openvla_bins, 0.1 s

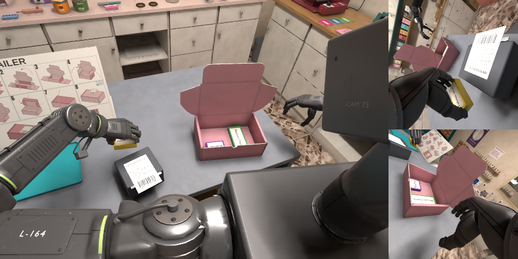R 347 -42 773, -19 56 80, -75 -61 26, 58, tips 13 4 105, 17 74 105, 4 74 105, -11 75 103, -23 76 92. L -224 37 711, -15 35 93, -97 13 -20, 63, tips 13 -3 105, 18 -81 105, 3 -77 105, -10 -75 102, -24 -76 91. Base. Camera 685, 5 -66 -75

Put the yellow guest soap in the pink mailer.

128 128 128 128 128 128 182 128 128 128 128 128 128 128 128 128 128 128 128 128 128 128 149 123 134 128 129 129 154 128 128 128 128 128 128 128 128 128 128 128 128 128 128 128 128 128 128
